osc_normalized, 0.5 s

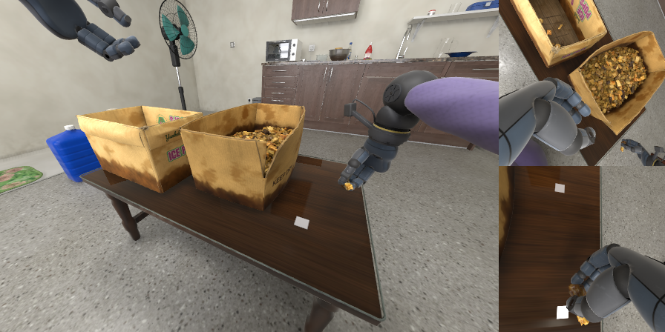R 696 -21 131, -44 43 -79, 66 -44 -61, 14, tips 17 21 106, 26 51 106, 7 51 106. L 491 346 414, 46 -81 -36, -31 -53 79, 17, tips 17 -26 104, 26 -59 106, 7 -59 106. Camera 296 41 357, 78 39 -48, 44 -90 0

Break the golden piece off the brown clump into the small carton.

[0.021, 0.153, 0.097, -0.027, 0.244, -0.372, 1.00, 0.000, 0.000, 0.000, 0.000, 0.000, 0.000, 0.000, 0.000, 0.000, 0.177, -0.338, -0.255, -0.003, 0.152, -0.121, 0.36, 0.000, 0.000, 0.000, 0.000, 0.000, 0.000, 0.000, 0.000, 0.000]
